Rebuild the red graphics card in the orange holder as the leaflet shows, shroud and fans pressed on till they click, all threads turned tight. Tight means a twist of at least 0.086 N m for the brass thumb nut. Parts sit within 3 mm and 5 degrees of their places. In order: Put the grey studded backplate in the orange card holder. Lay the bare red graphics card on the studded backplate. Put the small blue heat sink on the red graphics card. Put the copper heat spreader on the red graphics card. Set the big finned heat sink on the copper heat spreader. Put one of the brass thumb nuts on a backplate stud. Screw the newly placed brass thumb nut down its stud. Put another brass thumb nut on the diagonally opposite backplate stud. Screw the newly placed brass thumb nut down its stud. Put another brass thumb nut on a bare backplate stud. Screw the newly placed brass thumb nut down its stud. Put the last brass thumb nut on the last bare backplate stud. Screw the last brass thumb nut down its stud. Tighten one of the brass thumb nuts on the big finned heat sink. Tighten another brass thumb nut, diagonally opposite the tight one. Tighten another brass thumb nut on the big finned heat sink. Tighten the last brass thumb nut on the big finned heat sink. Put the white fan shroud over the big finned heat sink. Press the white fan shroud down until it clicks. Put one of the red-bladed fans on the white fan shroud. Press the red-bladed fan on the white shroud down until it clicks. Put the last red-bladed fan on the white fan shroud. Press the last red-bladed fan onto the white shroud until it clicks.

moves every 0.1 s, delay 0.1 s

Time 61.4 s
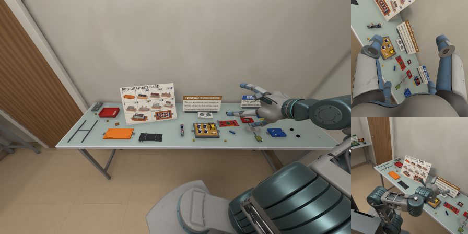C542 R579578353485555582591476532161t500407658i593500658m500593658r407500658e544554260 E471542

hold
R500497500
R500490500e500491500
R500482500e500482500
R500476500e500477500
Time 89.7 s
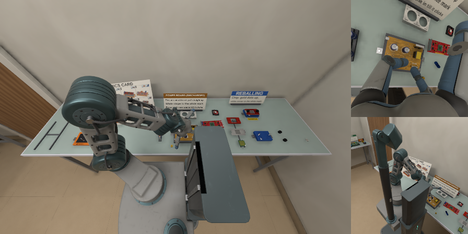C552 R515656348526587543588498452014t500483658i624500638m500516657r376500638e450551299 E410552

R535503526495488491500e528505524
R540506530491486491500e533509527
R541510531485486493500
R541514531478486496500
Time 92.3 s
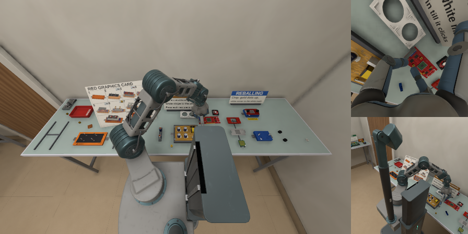C552 R543670383518598512598481504014t500483658i624500638m500516657r376500638e484568337 E410552

R500499500
hold
hold
R500500500
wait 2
R500507500
R500514500500499499500
R500521500
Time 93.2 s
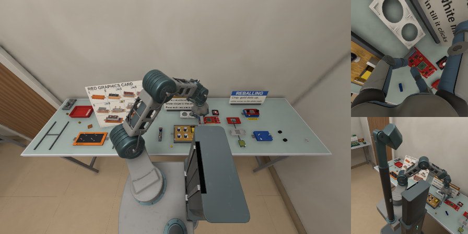C552 R543671383518598512598481504014t500483658i624500638m500516657r376500638e484569337 E410552

R500523499
R500519499
R500513500
R500507500
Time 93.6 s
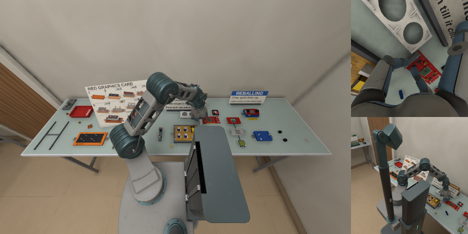C552 R543679383519597512598480505014t500483658i624500638m500516657r376500638e486572339 E410552

hold
Ri500500501
hold
hold
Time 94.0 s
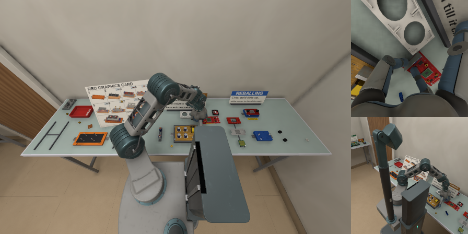C552 R544681383519597513598480505014t500483658i624500638m500516657r376500638e487573340 E410552

Rt500510498m500489497
hold
hold
Rt500505499m500495499
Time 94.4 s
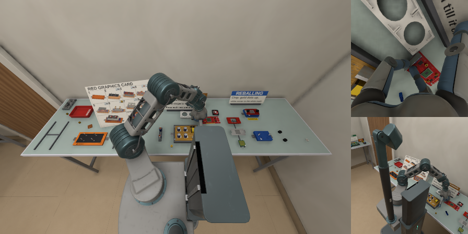C552 R544681383519597513598480505000t500490657i624500639m500509656r376500638e487573340 E410552

Rt500507498m500493498
Rt500509497m500490496
Rt500510495m500487493
Rt500510493m500485490
R500501500t500510491m500484490
Rt500510490
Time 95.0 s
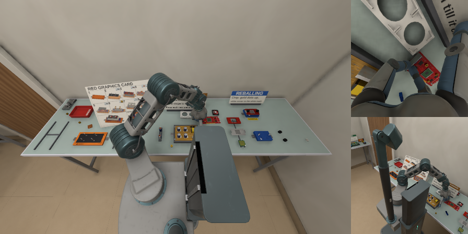C552 R543681383519597512598480505000t500493657i624500639m500508657r376500638e487573340 E410552

Rt500501500m500497498
Rt500503500m500495496
Rt500505501m500494496
R500496500t500507499m500491494
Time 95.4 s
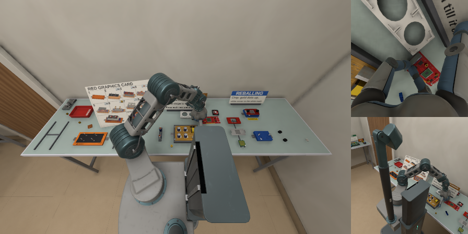C552 R543681383519597513598480505000t500492657i623500639m500508656r376500638e487573340 E410552

R500489500t500508497m500488492
R497480500t500508495m500484491
R493472500
R481470499
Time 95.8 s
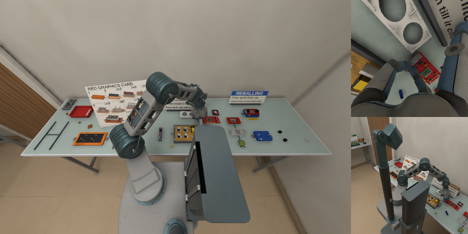C552 R543677383519597512598480505000t500494657i623500639m500510656r376500638e485571339 E410552

R464473499
R451477499
R446478499
R446478498
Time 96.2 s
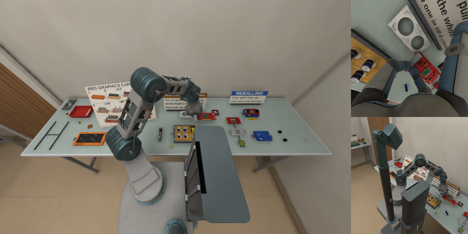C552 R530666383519597513598480505000t500493657i623500639m500509656r376500638e473563333 E410552

R446478498500501501500
R446478499
R446479499
R446478499499500500500
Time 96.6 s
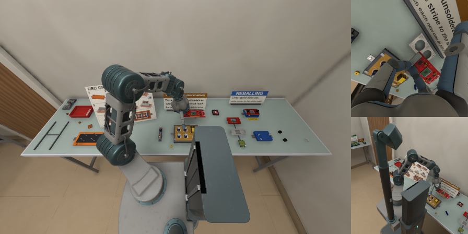C552 R507656382519597513598481504000t500493657i623500639m500509656r376500638e456557325 E410552

R445478498
R446478498
R446479499
R446479499500501500500
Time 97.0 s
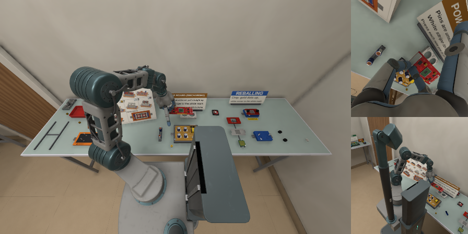C552 R484647382519597512598481504000t500493657i623500639m500509656r376500638e443553315 E410552

R446478499
R446478499
R446478499
R446480498
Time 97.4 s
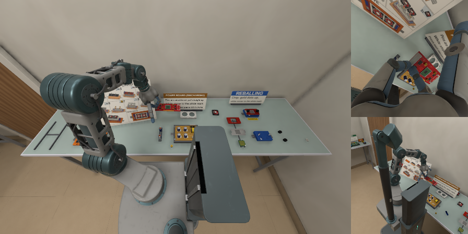C552 R462638381519597513598480503000t500493657i623500639m500509656r376500638e434551307 E410552

R445482497
R445488494
R444496491
R444505487
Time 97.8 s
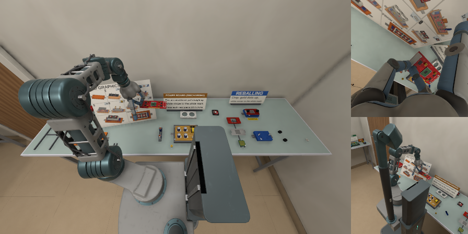C552 R439631380519597513598480503000t500493657i623500639m500509656r376500638e427551302 E410552

R446511484500501500500
R447516482
R448517482
R448518482
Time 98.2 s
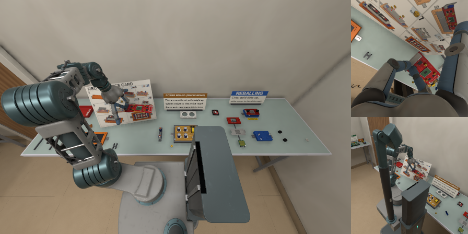C552 R416635373519597512598480502000t500493657i623500639m500509656r376500638e420552300 E410552

R448518481
R448518481
R447517482
R448517482500500500500
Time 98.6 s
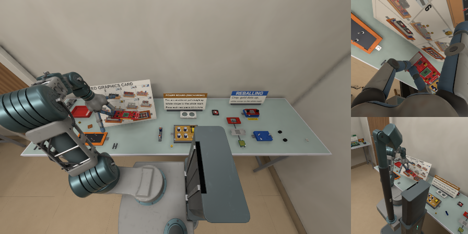C552 R394642366520597512598480502000t500493657i623500639m500509656r376500638e411555298 E410552

R448517482
R448518481
R448518481
R448518482
